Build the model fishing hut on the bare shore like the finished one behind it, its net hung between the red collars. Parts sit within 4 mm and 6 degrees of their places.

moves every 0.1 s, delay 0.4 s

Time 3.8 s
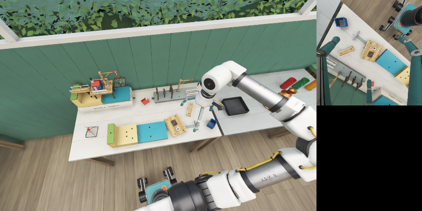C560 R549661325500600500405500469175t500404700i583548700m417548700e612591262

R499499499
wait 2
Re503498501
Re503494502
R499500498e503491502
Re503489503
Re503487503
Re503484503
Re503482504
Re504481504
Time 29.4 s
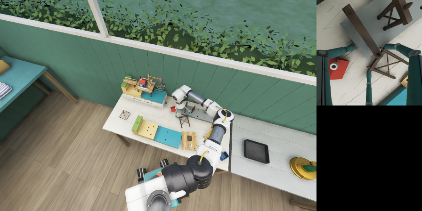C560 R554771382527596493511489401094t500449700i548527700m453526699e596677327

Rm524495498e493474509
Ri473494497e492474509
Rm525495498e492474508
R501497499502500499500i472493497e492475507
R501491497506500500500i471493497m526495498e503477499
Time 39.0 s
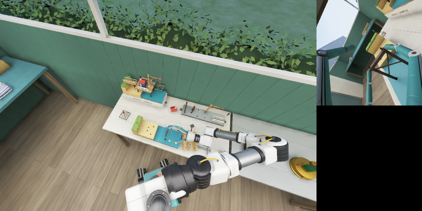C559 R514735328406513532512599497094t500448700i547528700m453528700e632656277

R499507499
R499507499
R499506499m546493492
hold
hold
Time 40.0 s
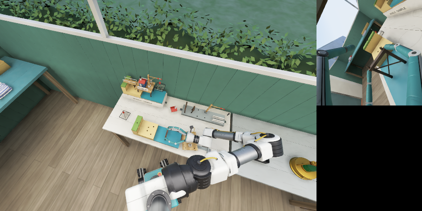C559 R514740328406512532512599497094t500448700i547527700m453527700e630659282

Ri469499497m532501497
Ri470500497m531501497
Ri471500497m529502497
Ri473501497m528502497
Ri474501498m526502498
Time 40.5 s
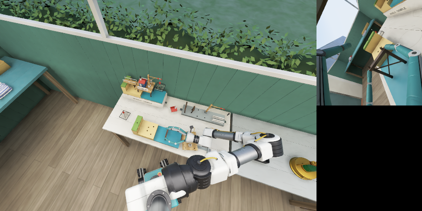C559 R514740328406512532512599497103t500437700i548529700m453529700e630659282

Ri475501498m525503498
Ri477502498m523503498
Ri478502498m522503499
Ri479502498m520503499
Ri481502498m519504499
Ri482503499m517504499
Ri483503499m516504499
Ri485503499m514504499
Ri486503499m513505499
Ri487503499m511505499
Ri488504499m510505499
Ri490504499m509505499
Ri491504500m508504500
Ri492504500m506503500
Ri494504500m505503500
Ri495502500m504502500
Ri496502500m503502500
Ri498502500m502502500
Ri499501500m501501500
Ri500501500m500501500
Ri501500500m499500500
Ri502500500m498499500
Ri502499500m497499500
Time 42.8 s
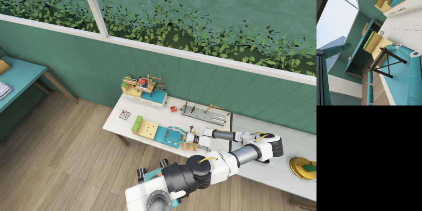C559 R514740328406512532512599497109t500437700i549534700m450534700e630659282

Ri504499500m496498500
Ri504499500
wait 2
R503495498
R506491496
R511485495
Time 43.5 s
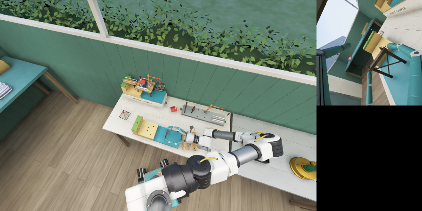C559 R514740328406512532512599497113t500437700i554532700m446531700e630659282

R513482494
R514482494e507486472
R512484494
R508489496
hold
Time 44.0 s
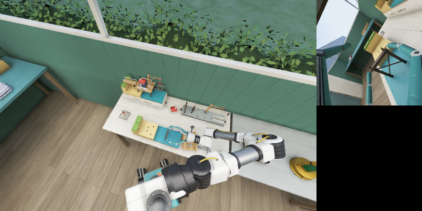C559 R516738327406512532512599497113t500437700i554532700m446531700e632656277

hold
hold
hold
R499492499
R499483499
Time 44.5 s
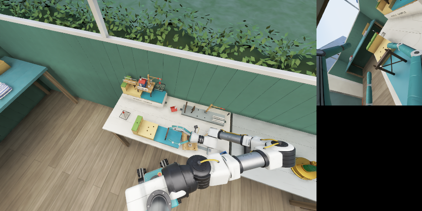C559 R520733326406513532512599497113t500437700i554532700m446531700e633652270

R499466499e502477480
R499452499e500464478
R499440499e497451477
R499435499e493443480
R499433499e488437483
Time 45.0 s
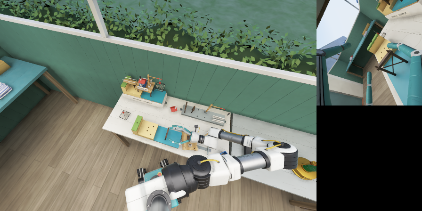C559 R520728326406512532512599497113t500437700i554532700m446531700e634650267

R499436499e484436487
R498447499e483445493
R498461500e484457498
R498476500e490475500
Re495488501
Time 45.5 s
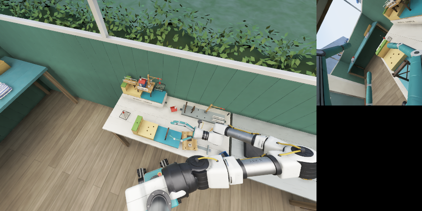C559 R521704326406513533513599497113t500437700i554532700m446531700e631628259

R499495499
hold
hold
hold
R499499501500501500500
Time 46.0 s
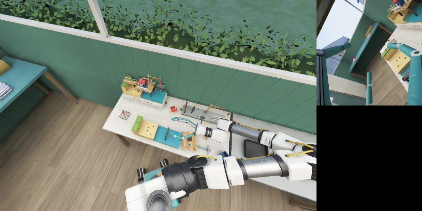C559 R521694326406513532513599497113t500437700i554532700m446531700e627616258

R500498506500503500500
R501497513501505501500
R502496522501508501500
R504495531501512501500
R507494540501515502500
R510493547500518502500e508521496
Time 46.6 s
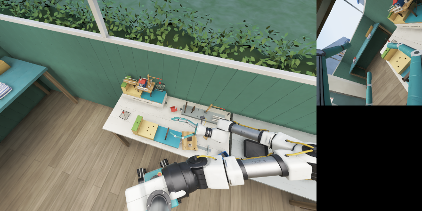C559 R521694327407513534512599497113t500437700i554532700m446531700e627617258

R513493553499520502500e509525496
R517493557497522502500e509528496
R519494560496523503500e510530499
R521496561493523503500e509532502
R522500562491523502500e508535506
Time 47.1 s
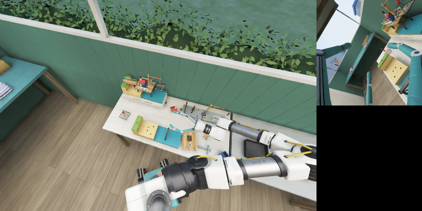C559 R524692342414510550509599496113t500437700i554532700m446531700e629624258

R522504560488521501500e506536510
R520510558486519500500e506537514
R517515554483515498500e504536519
R512519549481511497500e500536525
R505521543479507495500e500532530
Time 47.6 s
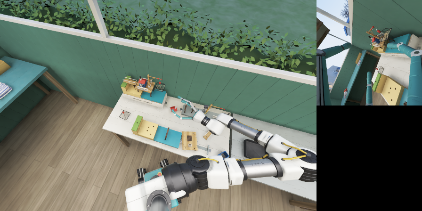C559 R534691368432513573504599486113t500437700i554532700m446531700e633637259

R497522536478502493500e496530536
R489519529477496492500e494526541
R481513520477490492500e490520544
R475505512477485491500e488513546
R473498504479480490500
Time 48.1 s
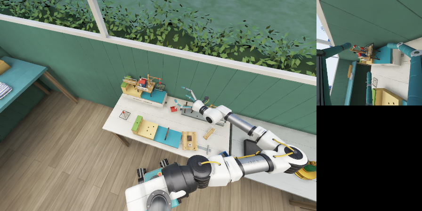C559 R541699390446533578502592462113t500437700i554532700m446531700e633651269

R474494499482476487500
R480492496485473483500
R489493495488472479500
R500495496490472475500
R512497498492473471500
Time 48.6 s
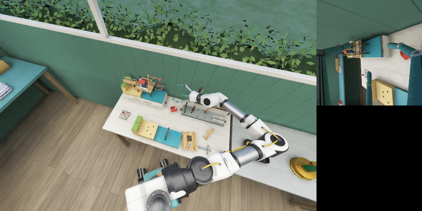C559 R534706395442561554521575438113t500437700i554532700m446531700e628656287

R522497501493475469500
R530495503493477467500
R535491505493480468500
R537486505493484469500
R537482504494487472500e475444520
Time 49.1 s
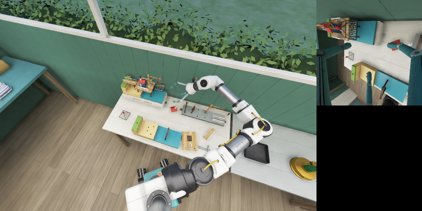C560 R533706392451584522564552444113t500437700i554532700m446531700e619655306

R534478503494489474500e477443515
R533475502494491477500
R532473501495494479500
R525477500495496484500
R517483499497497488500
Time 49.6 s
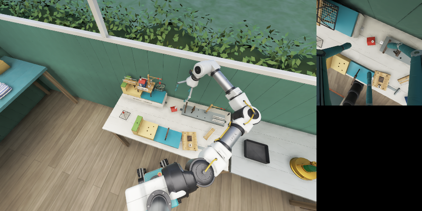C560 R548704393484599504590517460113t500437700i554532700m446531700e608645318

R510488499498498492500
hold
hold
hold
R500498499
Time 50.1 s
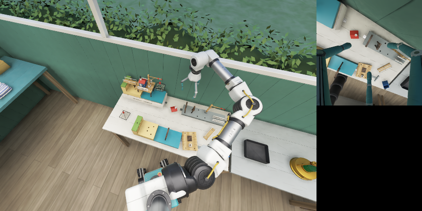C560 R560696393507600497594492468113t500437700i554532700m446531700e603633321

hold
hold
R499505498t500502500i499499500m501499500
R499514498t500507500i494496500m506496500
R499531498t500511500i490494500m510494500
R499546498t500511500i490494500m510494500
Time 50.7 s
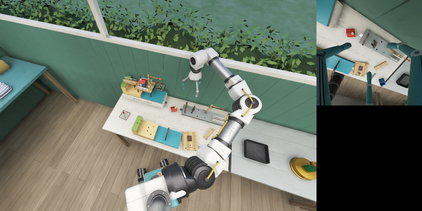C560 R562695393510599497594489468113t500437700i554532700m446531700e602633321

R499558498t500512500i490494500m510494500
R499563498t500512500i490494500m510494500
R499566498t500512500i490494500m511494500e502521503
R499566497t500512500i490494500m511494500e501520503
R499565497t500512500i490494500m511494500e499518504
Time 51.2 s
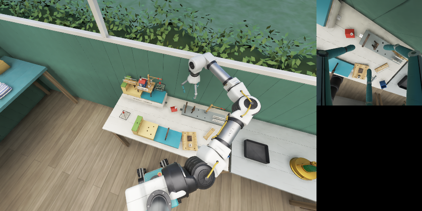C560 R561708393510599497594489468084t500452700i542525700m458524700e603638322

R500562498t500512500i489494500m511494500
R500550498t500506500i495497500m505497500
R500536498t500504500i495497500m504498500
R499520498t500504499i495497499m505497499
R499509498t500509498i490494497m510494497
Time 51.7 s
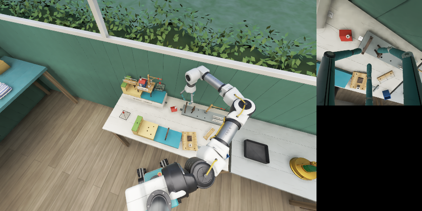C560 R561734393510599496594489468043t500473700i525515700m476514700e603645323

Rt500499500i499500500m500501500
Rt500496501i503502501m496502501
hold
hold
R499503499
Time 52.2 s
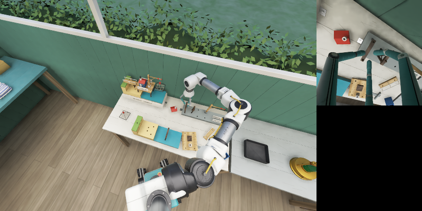C560 R561744393510599497594489468024t500481699i516509698m485509698e603649324

R499508499
R499515499
R500519498500500499500
R501519498
R501516498
R500510498
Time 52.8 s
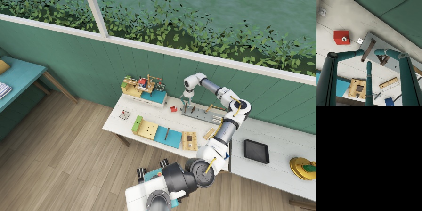C560 R561746393510599497594489468034t500477700i520512699m480511699e602649325

hold
hold
hold
hold
Rt500506500i496497500m505498500
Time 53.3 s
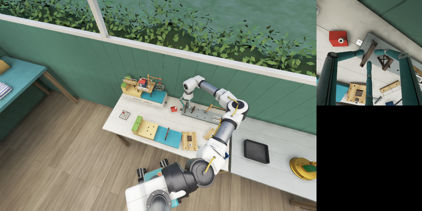C560 R562753393511599496594488468034t500477700i520512699m480511699e601652325

Rt500512500i491495500m509495500
Rt500503500i499499500m501499500
Rt500505498i493496498m507496498
Rt500510497i488493496m512493496
Rt500512496i485491495m515491495
Ri491492497m509492497
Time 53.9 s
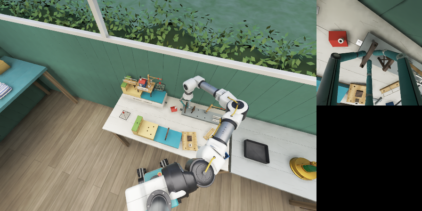C560 R562753393511599497594489468020t500485700i515509699m485509699e601652325

Rt500512496i496492498m505492498
R502498498501501503500t500511497i497492498m503492498
R507498496503500509500i497491498m503491498
R510499495503500511500
Ri498491498m502491497
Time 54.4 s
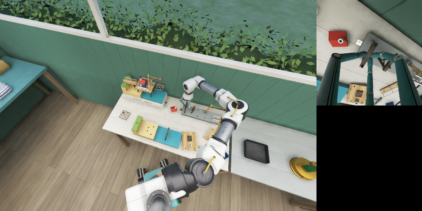C560 R562753393511599497594489468008t500486699i506507697m494507698e601652325

hold
hold
R499498499t500512496i499491498m501491498
hold
hold
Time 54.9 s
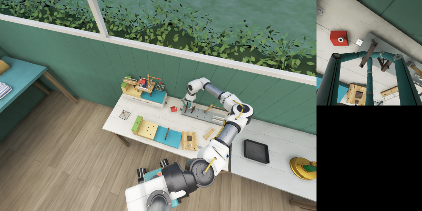C560 R563753393501600499595499468008t500486699i507505698m493505697e607653320

Ri500491499m500491499
hold
R500492499
R500485499
R499477499
R498472497
R495467495
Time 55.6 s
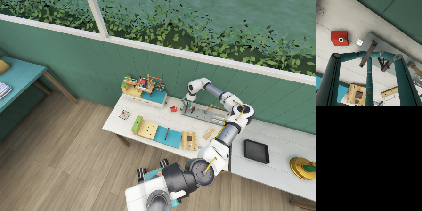C560 R564753392501600499595499468008t500485699i507505698m493505698e607653320

R488465491
R473467481e502490497
R458473471e500490499
R447482462e497490502
R441489458
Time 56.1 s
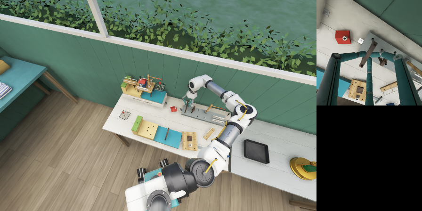C560 R562742392501600500595499468008t500485699i507505698m493505698e609651318

R439495456
R438497456
R438498456500500501500t500514495i500491498
R438498456e480493517
R439499456
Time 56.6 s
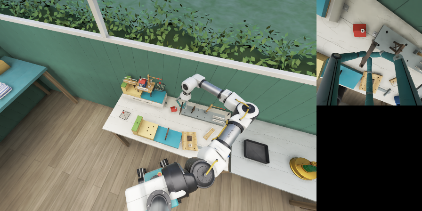C560 R543735379501600500595499468008t500485699i507505698m493505698e607647320

R439499456
R439498456
R438499456
R438499456e457493526
R439500456e455492525
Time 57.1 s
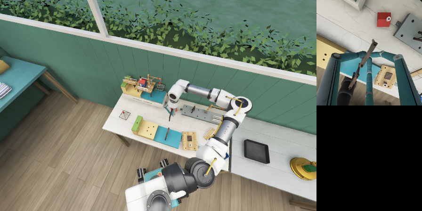C560 R519735362501600500595499468008t500485699i507505698m493505698e598643327

R440502457
R444505459
R458509469
R474512480
R488511490
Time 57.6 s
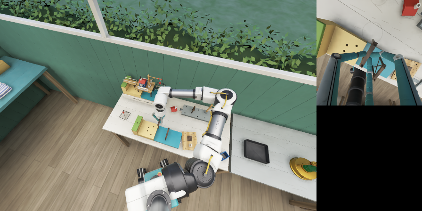C560 R495736346501600500595500468008t500485699i507505698m493505698e580641339

R495506495
hold
R499500498500500501500
hold
hold
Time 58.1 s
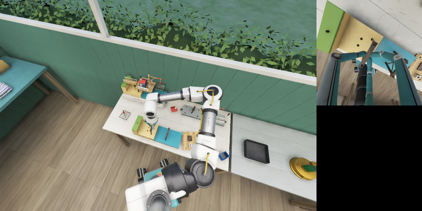C560 R485739338500600500595500468008t500485699i507505698m493505698e569642343

hold
R500501499501500501500
R500503498
R501506498502500502500
R501507498
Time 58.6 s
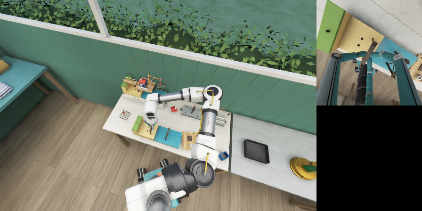C560 R484740338499600500595501468008t500485699i507505698m493505698e569642343

R500507499
R499507499
R499507499
R499507499
R500506499
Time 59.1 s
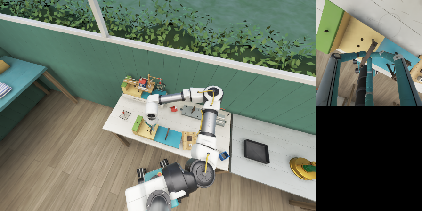C560 R485742337497600501595503468008t500485699i507505698m493505698e570644343

R500506499
R499505498
R499503498
hold
hold
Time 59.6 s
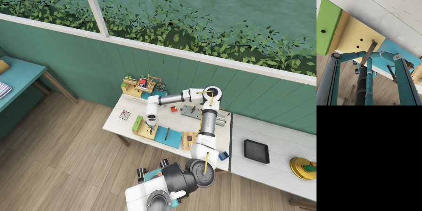C560 R485745338497600502595503468008t500485699i507505698m493505698e570645343

hold
Rt500507497i500496499m500496499
Rt500499500i499500500m500500501
Ri501500500m499500500
Rt500499500i502501500m498501500
Rt500499500i503501500m497501500
Rt500498500i503501500m497501500
Rt500495500i508503501m492503501
Rt500496500i508503501m492504501
Rt500499500i506503501
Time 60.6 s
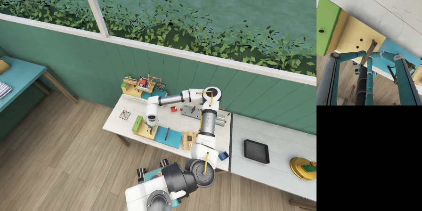C560 R484746338497600502595503468012t500483699i508506698m492506698e570646343

hold
hold
Rm499500500
Ri501500500
hold
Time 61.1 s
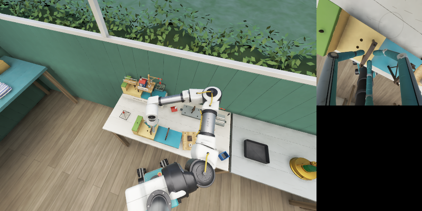C560 R484746338497600502595503468028t500479699i517510699m482510699e570646343

hold
R500492499t500498500i502501500m498501500
R500483499e505490497
R503474500t500498500
R510470503
R526474512
R543482521500500501500
R557490528
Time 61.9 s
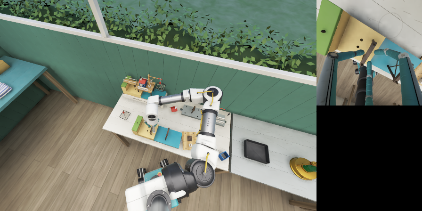C560 R485742338497600502595503468033t500477699i520511699m480511699e571643343

R564495531500500502500e565509464
R566498532e563510461
R566498532e557511460
R566499532501500501500e551510459
R567499532
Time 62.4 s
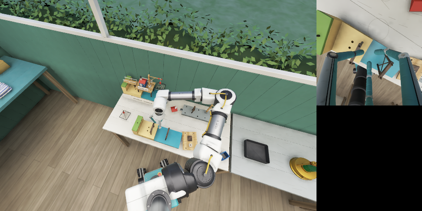C560 R501736346496600502595504468033t500476699i520511699m480511699e589643334

R567499532501500501500
R567498532
R566499532500500501500
R566499533500500501500
R567499533501500501500
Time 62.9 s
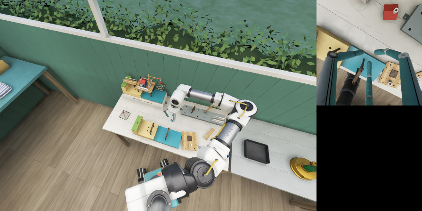C560 R527735359494600502595507468033t500476699i520511699m480511699e609646318

R567499533501500501500
R567500532501500501500e513506479
R566502532501500501500e509504486
R563509531e505503491
R559516529501500501500e502504497
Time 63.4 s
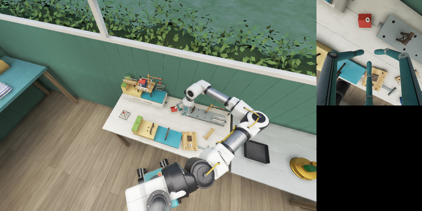C560 R553735373492600502594509468033t500476699i520511699m480511699e619651306

R544521521
R527522513
R512515505
R504508501
hold
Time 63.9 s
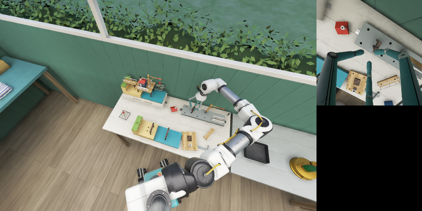C560 R577740385489599502594511469033t500476699i520511699m480511699e621653303

hold
hold
hold
R499503498
R498508499501501499500
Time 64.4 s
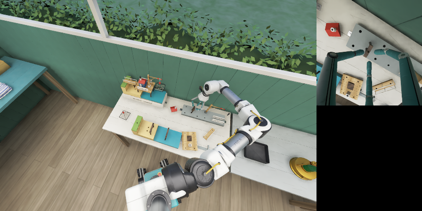C560 R581745387490599503594511469033t500476699i520511699m480511699e620654303

R497515499
R497519499
R497519499
R498516499
R498510499
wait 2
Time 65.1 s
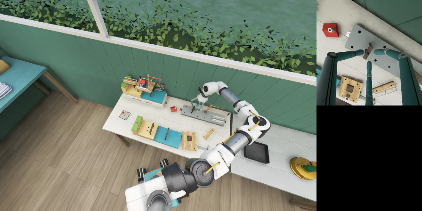C560 R580750387491599503594510468033t500476699i520511699m480511699e620655304

hold
hold
Rt500505500i496498500m504498500
Rt500511500i491495500m509495500
Rt500511500i491495500m509495500
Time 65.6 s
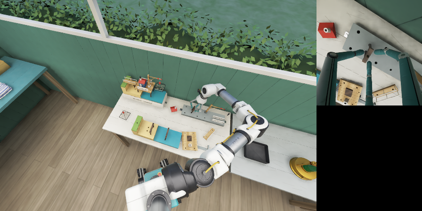C560 R580753387490599504594510468033t500476699i520511699m480511699e619655305

Rt500504499i495497499m505497499
Rt500506497i493496497m507495497
Rt500509496i490493495m510493495
R497498500499500497500t500510496i492494496m508494496
R491497501497500491500t500512497i494493498m506493498
R489497502496500489500t500512496i496493498m504493498
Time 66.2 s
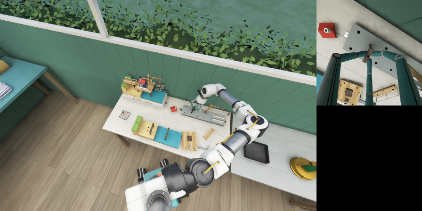C560 R580753387490599504594510468014t500485699i510507698m489507698e619655305

R491497502t500511497i497492498m504492498
Rt500510497
hold
Ri497492498m503491498
hold
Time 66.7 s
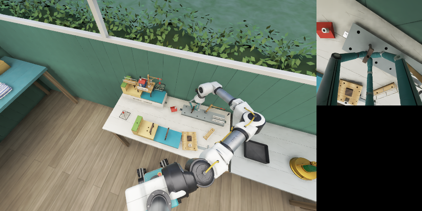C560 R578753387499600500595501468009t500486699i507506697m493506697e616654310

hold
R499491498t500511496i498491498m502492498
R499484498
R499476498
R499470498t500512496i499492498m501491498
